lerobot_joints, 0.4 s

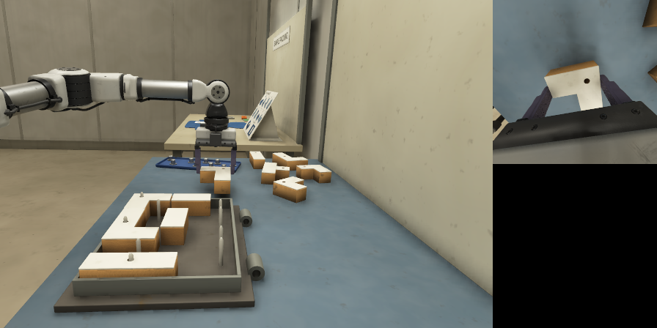R joints -80 99 93 75 81 89 -83, 688 413 64, -1 0 -100, 100 -2 -1, 88. Torso joints 605. Base. Camera 699 -495 316, 8 96 -25, 100 -8 3
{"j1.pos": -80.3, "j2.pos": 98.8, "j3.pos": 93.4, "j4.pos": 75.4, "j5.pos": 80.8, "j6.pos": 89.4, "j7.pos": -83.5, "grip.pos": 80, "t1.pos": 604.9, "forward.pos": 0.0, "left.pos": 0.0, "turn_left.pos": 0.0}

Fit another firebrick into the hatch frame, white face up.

{"j1.pos": -80.9, "j2.pos": 103.1, "j3.pos": 88.6, "j4.pos": 80.4, "j5.pos": 77.3, "j6.pos": 93.5, "j7.pos": -73.1, "grip.pos": 71, "t1.pos": 605.0, "forward.pos": -0.1, "left.pos": 0.1, "turn_left.pos": 0.0}
